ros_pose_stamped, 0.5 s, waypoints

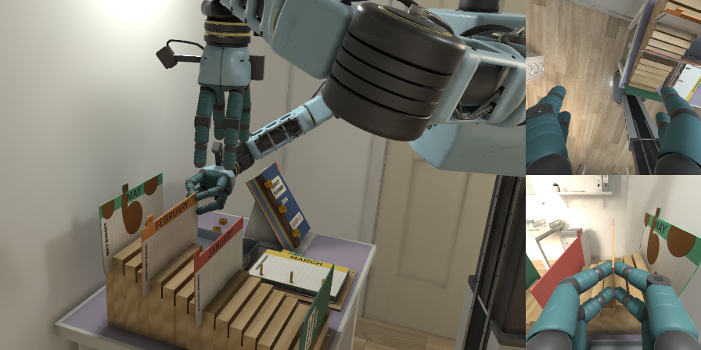R 528 -131 221, 25 95 -21, 97 -25 0, 0, tips 19 -6 130, 19 6 130, -19 6 130, -19 -5 130. L 415 218 461, 0 0 -100, 0 -100 0, 112, tips 19 66 131, 19 -66 131, -19 -66 131, -19 66 131. Base. Camera 301 895 663, 8 -94 -33, -99 -11 6
right_pose: {position: {x: 0.5282, y: -0.1315, z: 0.2214}, orientation: {x: -0.615, y: -0.476, z: -0.498, w: 0.383}}
right_gripper: {position: 0.0000}
right_thumb: {thumb_x: 0.0186, thumb_y: -0.0056, thumb_z: 0.1300}
right_index: {index_x: 0.0186, index_y: 0.0059, index_z: 0.1304}
right_middle: {middle_x: -0.0186, middle_y: 0.0064, middle_z: 0.1299}
right_ring: {ring_x: -0.0186, ring_y: -0.0053, ring_z: 0.1299}
left_pose: {position: {x: 0.4153, y: 0.2176, z: 0.4613}, orientation: {x: -1.000, y: 0.000, z: 0.001, w: 0.001}}
left_gripper: {position: 0.1117}
left_thumb: {thumb_x: 0.0186, thumb_y: 0.0661, thumb_z: 0.1310}
left_index: {index_x: 0.0186, index_y: -0.0661, index_z: 0.1310}
left_middle: {middle_x: -0.0186, middle_y: -0.0661, middle_z: 0.1310}
left_ring: {ring_x: -0.0186, ring_y: 0.0661, ring_z: 0.1310}
base: {forward: 0.0000, left: 0.0000, turn_left: 0.000}

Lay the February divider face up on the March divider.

right_pose: {position: {x: 0.5265, y: -0.1369, z: 0.3038}, orientation: {x: -0.615, y: -0.476, z: -0.498, w: 0.384}}
right_thumb: {thumb_x: 0.0186, thumb_y: 0.0156, thumb_z: 0.1174}
right_index: {index_x: 0.0186, index_y: -0.0262, index_z: 0.1077}
right_middle: {middle_x: -0.0186, middle_y: -0.0235, middle_z: 0.1089}
right_ring: {ring_x: -0.0186, ring_y: 0.0241, ring_z: 0.1093}
left_pose: {position: {x: 0.4154, y: 0.2175, z: 0.4613}, orientation: {x: -1.000, y: 0.000, z: 0.001, w: 0.001}}
base: {forward: -0.0001, left: 0.0000, turn_left: 0.000}
